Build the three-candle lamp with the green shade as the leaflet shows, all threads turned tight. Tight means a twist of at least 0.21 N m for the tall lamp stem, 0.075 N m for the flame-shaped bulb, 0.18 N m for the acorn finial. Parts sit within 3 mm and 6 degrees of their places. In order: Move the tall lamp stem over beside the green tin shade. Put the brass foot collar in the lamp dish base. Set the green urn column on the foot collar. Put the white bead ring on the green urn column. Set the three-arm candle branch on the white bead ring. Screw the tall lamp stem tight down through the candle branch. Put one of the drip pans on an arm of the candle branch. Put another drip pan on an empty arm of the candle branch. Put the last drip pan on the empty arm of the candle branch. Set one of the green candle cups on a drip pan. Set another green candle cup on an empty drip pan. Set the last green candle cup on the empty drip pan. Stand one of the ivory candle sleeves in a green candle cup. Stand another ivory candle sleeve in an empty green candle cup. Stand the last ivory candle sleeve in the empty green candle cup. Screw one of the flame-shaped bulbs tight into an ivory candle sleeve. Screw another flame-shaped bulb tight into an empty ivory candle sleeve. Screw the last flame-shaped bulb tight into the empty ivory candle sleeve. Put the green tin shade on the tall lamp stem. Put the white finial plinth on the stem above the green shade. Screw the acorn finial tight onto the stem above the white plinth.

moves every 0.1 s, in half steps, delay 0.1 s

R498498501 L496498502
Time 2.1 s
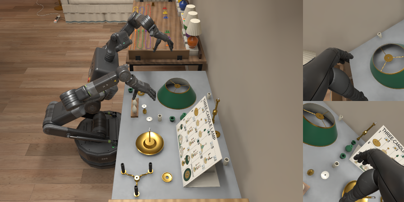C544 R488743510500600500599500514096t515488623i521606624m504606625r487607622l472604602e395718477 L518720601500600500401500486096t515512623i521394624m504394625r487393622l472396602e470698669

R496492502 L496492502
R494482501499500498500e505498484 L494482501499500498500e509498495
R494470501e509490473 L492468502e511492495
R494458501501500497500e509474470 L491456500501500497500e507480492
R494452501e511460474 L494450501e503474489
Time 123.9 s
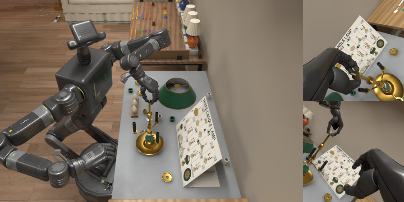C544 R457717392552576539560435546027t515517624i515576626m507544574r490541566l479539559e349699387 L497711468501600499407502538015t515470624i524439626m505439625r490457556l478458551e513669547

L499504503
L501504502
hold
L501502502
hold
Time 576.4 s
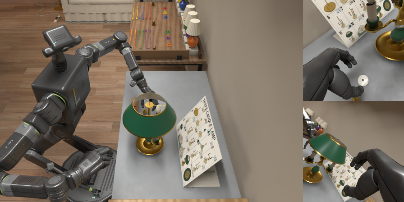C544 R452717385543576548551435557049t515515624i524579625m506578625r490540566l478539560e348710361 L494779521488595471407500537054t514488624i524419625m506418625r490460566l479461560e444708613

L501550502
L503526501500500500500
L503510501
hold
L501500502
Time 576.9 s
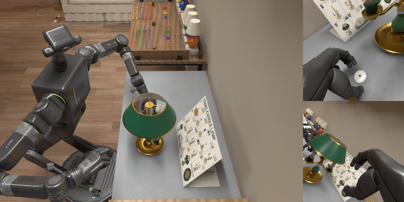C544 R452717385543576548551435557049t515515624i524579625m506578625r490540566l478539560e348710361 L494788521488595471407500537054t514488624i524419625m506418625r490460566l479461560e446713611

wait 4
L502500499
hold
hold
hold
Lt501501500i500499500m500501500
Lt500506501i498493501m499510497
Lt500514501i495486501m499529480
Lt500520499i494480499m499535461
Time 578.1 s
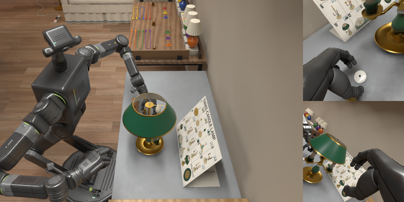C544 R452717385543576548551435557049t515515624i524579625m506578625r490540566l478539560e348710361 L494788521488595471407500537056t515490625i523416626m506421625r490460566l479461560e446713611

Lt501518498i494484498m500524457
Li496490498m500509472
Lt500504499m501503491
Lm501501495
hold
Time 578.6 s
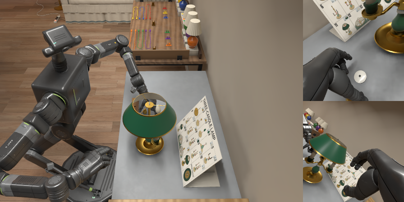C544 R452717385543576548551435557049t515515624i524579625m506578625r490540566l478539560e348710361 L494788521488595471407500537071t515512623i516395624m505457578r490460566l479461560e446713611

Lm500499497
hold
hold
L503506496t500498501i499508502
L503514492t500493501i499514502
L504516491t500488501i499517496
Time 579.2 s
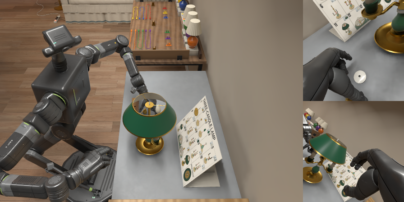C544 R452717385543576548551435557049t515515624i524579625m506578625r490540566l478539560e348710361 L494789521488595471407500537069t515511623i515399625m506456574r490460566l479461560e446714611

L505516493t500487501i500512493
L504516494i500511486
L502518495i501509487
L502518495t500499497i500504492
L503518496t500495493i501502496
